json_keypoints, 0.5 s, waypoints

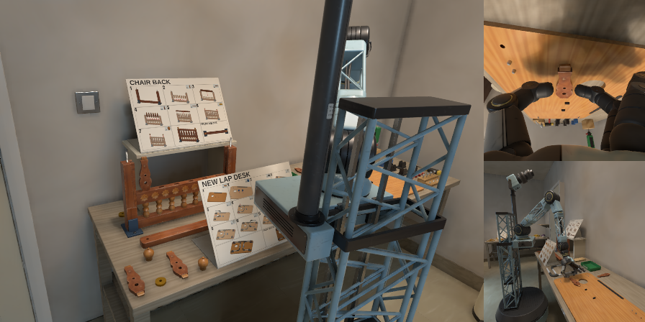R 514 -457 788, 18 -42 -89, 95 30 5, 36, tips 0 -31 158, 30 122 159, 0 28 160, -30 124 157. Base. Camera -628 640 1469, 85 -38 -35, -39 -92 6
{"arm": {"points": [492.1, -405.9, 894.1, 487.5, -464.8, 786.1, 540.7, -448.2, 789.1], "thumb": [0.0, -30.8, 158.0], "index": [30.3, 122.1, 159.3], "middle": [0.0, 28.3, 160.0], "ring": [-30.3, 124.5, 156.9]}, "base": [0.0, 0.0, 0.000]}

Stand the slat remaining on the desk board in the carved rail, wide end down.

{"arm": {"points": [494.5, -411.9, 865.8, 492.6, -470.9, 757.7, 545.1, -452.7, 761.2], "thumb": [0.0, -30.9, 157.8], "index": [30.3, 125.6, 155.8], "middle": [0.0, 28.4, 160.3]}, "base": [0.1, 0.0, 0.000]}
